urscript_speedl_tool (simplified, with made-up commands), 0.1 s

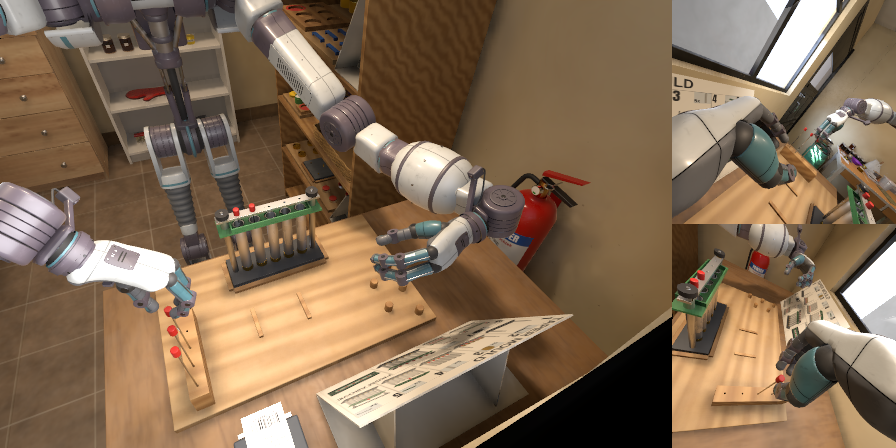R -284 566 354, 0 100 0, 100 0 3, 23, tips 22 37 153, 34 79 155, 9 80 154. L 112 532 461, -92 35 15, 21 13 97, 42, tips 22 -27 153, 30 -89 155, 6 -89 154. Base. Camera 807, 3 71 71, 100 -4 0

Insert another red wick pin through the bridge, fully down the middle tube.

right: speedl(in_tool([0.000, -0.002, 0.034, 0.00, 0.00, 0.00]), a=5)
right: rq_move(226)
right: set_thumb([0.000, 0.000, 0.000])
right: set_index([0.000, -0.011, 0.001])
right: set_middle([0.000, -0.011, 0.000])
left: speedl(in_tool([0.000, 0.000, 0.000, 0.00, 0.00, 0.00]), a=5)
left: rq_move(164)
left: set_thumb([0.000, 0.000, 0.000])
left: set_index([0.000, 0.000, 0.000])
left: set_middle([0.000, 0.000, 0.000])
set_base([0.000, 0.000, 0.00])
